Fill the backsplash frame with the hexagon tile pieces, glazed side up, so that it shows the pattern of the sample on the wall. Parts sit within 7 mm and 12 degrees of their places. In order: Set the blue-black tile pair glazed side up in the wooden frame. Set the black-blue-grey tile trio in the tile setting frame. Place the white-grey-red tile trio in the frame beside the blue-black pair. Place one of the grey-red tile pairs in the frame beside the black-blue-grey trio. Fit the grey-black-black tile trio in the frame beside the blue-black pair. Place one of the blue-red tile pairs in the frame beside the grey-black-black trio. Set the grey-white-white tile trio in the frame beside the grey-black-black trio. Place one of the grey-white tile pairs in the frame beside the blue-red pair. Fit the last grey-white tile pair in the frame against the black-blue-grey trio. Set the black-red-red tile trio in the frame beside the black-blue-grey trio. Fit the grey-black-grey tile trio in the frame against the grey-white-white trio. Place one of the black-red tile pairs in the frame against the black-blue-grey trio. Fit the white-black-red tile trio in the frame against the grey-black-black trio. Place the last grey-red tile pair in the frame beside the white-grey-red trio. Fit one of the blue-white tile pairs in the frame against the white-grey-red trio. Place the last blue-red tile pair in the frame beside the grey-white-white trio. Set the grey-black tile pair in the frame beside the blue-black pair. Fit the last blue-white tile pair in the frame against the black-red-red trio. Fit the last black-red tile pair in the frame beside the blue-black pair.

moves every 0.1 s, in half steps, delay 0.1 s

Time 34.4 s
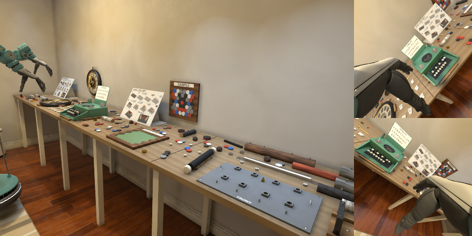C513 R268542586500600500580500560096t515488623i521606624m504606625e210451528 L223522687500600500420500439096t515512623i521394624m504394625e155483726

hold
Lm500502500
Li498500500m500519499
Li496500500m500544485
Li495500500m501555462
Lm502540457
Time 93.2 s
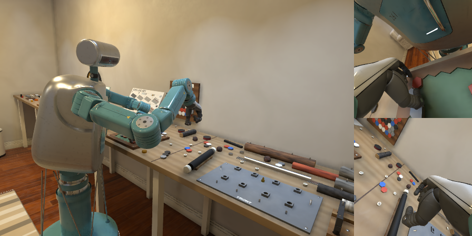C513 R523564495503600503569496572023t517521606i516573607m506544574e477551419 L441605541500600495520505598023t517479607i516427608m506456570e416563628

L540450497502468501500
L564468491500450500500m500500501
L584484484500430500500e519484490
L595494478500416500500
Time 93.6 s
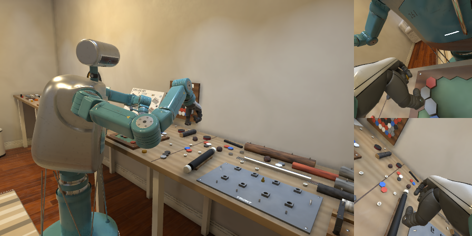C513 R523564495503600503569495572023t517521606i516573607m506544574e477551419 L449596540500600496498504600023t517480607i516427608m506457574e418558628

L597498468500408500500
L592502459498406499500
L583500449499404497500
L576500440501402498500
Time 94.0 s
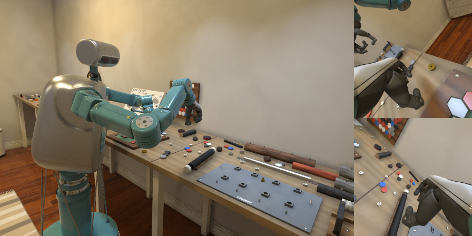C513 R523564495503600503569496572023t517521606i516573607m506544574e477551419 L469595534502600497438503579023t517480607i516427608m506456574e427558621

L567500430501404498500
L559502422501406498500
L546504424501414498500e555504356
L532508431501428498500e542480373
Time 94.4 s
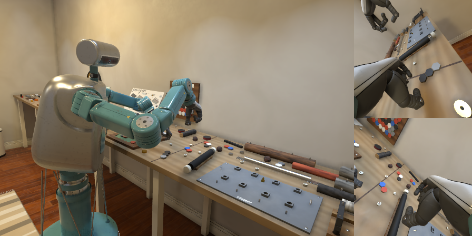C513 R523564495503600503569496572023t517521606i516573607m506544574e477551419 L484595520503600499402503521023t517480607i516427608m506456574e442562596

L519522452501450496500e525472411
L510534470501472496500e513482447
L505534487501488498500e503496475
L501526496500496500500e499504493
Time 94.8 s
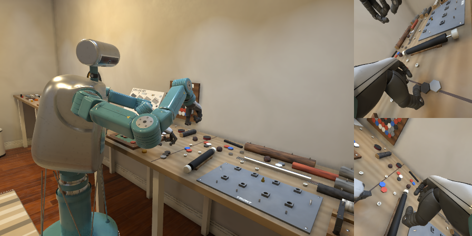C513 R523564495503600503569495572023t517521606i516573607m506544574e477551419 L489599509505600501402505482023t517480607i516427608m506456574e448558576

hold
L498504499
hold
hold
hold
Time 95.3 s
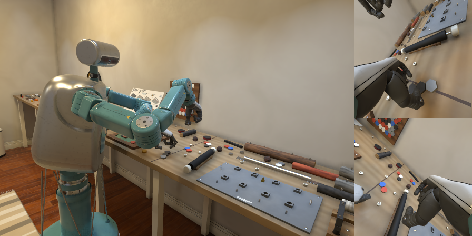C513 R523564495503600503569496572023t517521606i516573607m506544574e477551419 L490603509505600501402505480023t517480607i516427608m506456574e448558575

L500512500
L499524502
L499532502
L499532502
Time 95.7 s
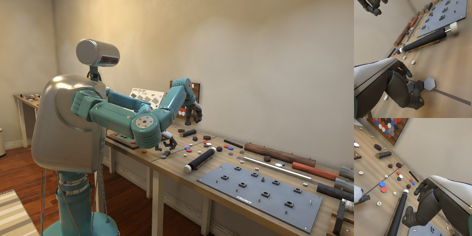C513 R523564495503600503569496572023t517521606i516573607m506544574e477551419 L490606509505600501402505480023t517480607i516427608m506456574e447560575

L500528500
L500522500t500497500i500503500
L500514500t501495500i501505500
L500506500i501505500
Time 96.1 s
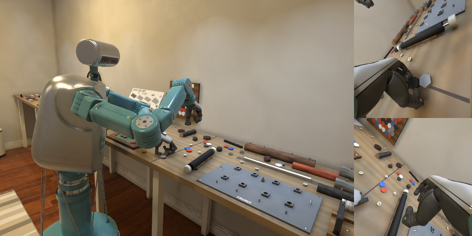C513 R523564495503600503569496572023t517521606i516573607m506544574e477551419 L489611509504600501402505480021t517478607i517428608m506456574e446563575

Lt500497500i501505500
Lt499502499i500501499
Lt499499499i500504498m500500499
Lt500494497i501507496m500500497
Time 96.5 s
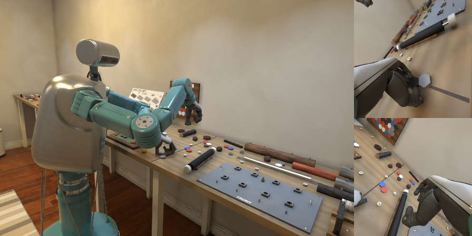C513 R523564495503600503569496572023t517521606i516573607m506544574e477551419 L489612509504600501402505480018t517477607i517432608m506456574e446563575

Lt501490497i502509496
Lm500500497
Lt501489496i501511496m500500497
L500498500i501511496m500500497
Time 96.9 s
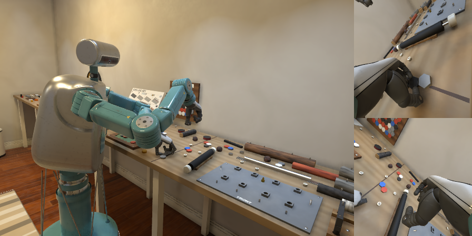C513 R523564495503600503569496572023t517521606i516573607m506544574e477551419 L489612509504600501402505480016t517475606i518433607m506456571e446563575

L500496500m500500497
L500488500m500500497
L500476500
L499452502m500500497
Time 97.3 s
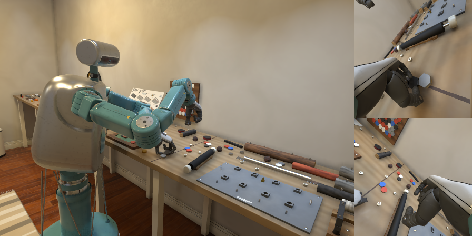C513 R523564495503600503569496572023t517521606i516573607m506544574e477551419 L490610509505600501402505480016t517475607i517433608m506456567e446563575

L498432506500504500500e511462511
L493426519500512500500e511450532
L487438533500522500500m500499498e505452558
L479462552499536502500
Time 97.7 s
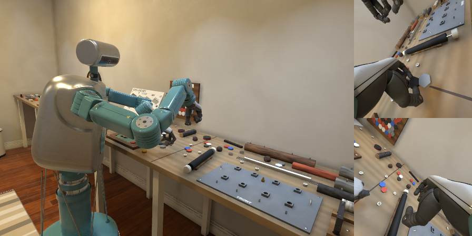C513 R523564495503600503569495572023t517521606i516573607m506544574e477551419 L488596512505600501401505486016t517475607i517433608m506456564e448556579

L471484566499546502500
L465496576500554500500
L462500578502556501500
L461500577502558501500e433484618
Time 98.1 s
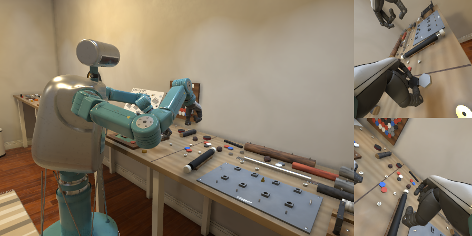C513 R523564495503600504569495572023t517521606i516573607m506544574e477551419 L482593526505600499402505521016t517475607i517433608m506455563e443552601

L459500576499558502500
L457500575499558502500
L453502574499558502500
L454500572499558502500
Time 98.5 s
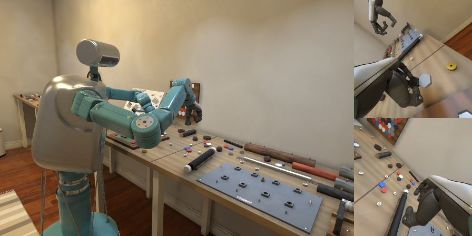C513 R523564495503600504569495572023t517521606i516573607m506544574e477551419 L473593542504600497420504560016t517475607i517433608m506455563e427549624

L452500571501558503500
L450500571502560501500
L449502568500560500500
L447502567499560502500
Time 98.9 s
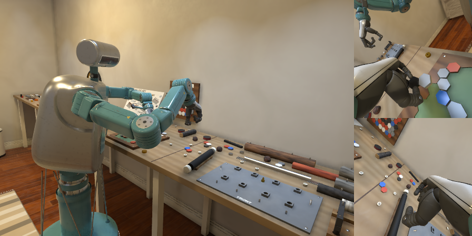C513 R523564495503600504569495572023t517521606i516573607m506544574e477551419 L462593557503600497453504588016t517475607i517433608m506455563e409546637

L445500566501560503500
L442500563501560503500
L442504559501560503500
L449512553501554503500
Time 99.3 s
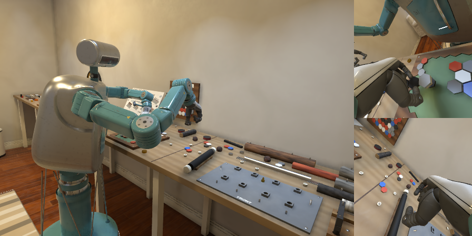C513 R523564495503600503569495572023t517521606i516573607m506544574e477551419 L450593570501600495494505600016t517475607i517433608m506455563e397546642

L454522544501546503500
L468540530501530503500e491506501
L481552516501518503500
L493544508
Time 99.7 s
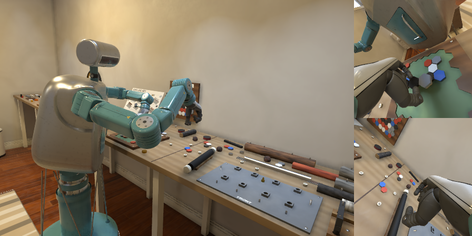C513 R523564495503600503569495572023t517521606i516573607m506544574e477551419 L442599578500600495522505597016t517475607i517433608m506455563e392547643

L497526503
L500512500
hold
hold
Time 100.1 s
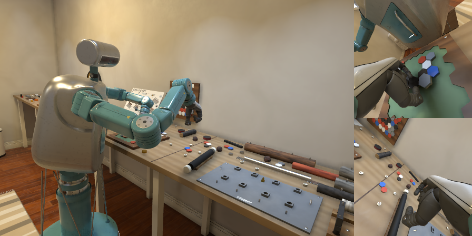C513 R523564495503600503569496572023t517521606i516573607m506544574e477551419 L441604579499600496524504597016t517475607i517433608m506455563e392549642

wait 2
L500502500
L500506500
L499510502
L499512502
L500512500
